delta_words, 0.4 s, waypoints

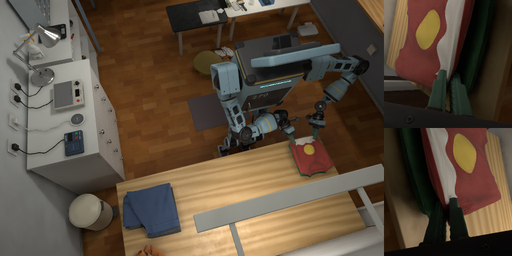R 655 1569 656, 48 58 -66, 14 -79 -60, 7. L 799 1572 691, -12 59 -80, -14 79 60, 7. Base. Camera 2414, 0 90 44, 100 1 0

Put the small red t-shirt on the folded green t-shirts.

R left 1 up 2 away 5 tipaway 0 close 2 L left 2 up 1 away 6 tipaway 0 close 1 B500500500
